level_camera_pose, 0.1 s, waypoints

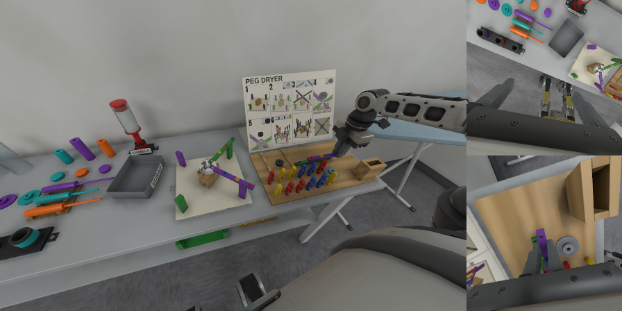R 402 414 430, 0 100 0, 21 0 -98, 13. L -371 51 188, 0 100 0, 91 0 41, 110. Base. Head -24 45. Camera 475, 0 71 71, 100 0 0
R600603357500600500521500402013 L407513297500600500591500541110 B500500500 E500500

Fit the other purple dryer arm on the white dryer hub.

R577596355500600500514500401000 B501500500 E500498
